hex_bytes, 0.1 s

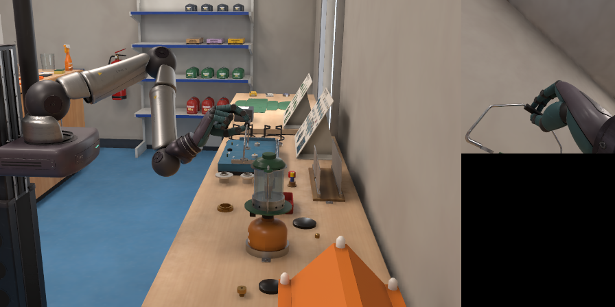R 36 273 1305, 100 0 -10, 0 -100 0, 9, tips 15 32 125, 23 56 126, 6 56 125, -10 43 56, -22 42 50. Base. Camera 632, 0 27 96, 100 0 0

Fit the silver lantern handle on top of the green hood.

7FD80986A7CA800802FFF7EE7F8805800800800800800800800800800800800800800800800
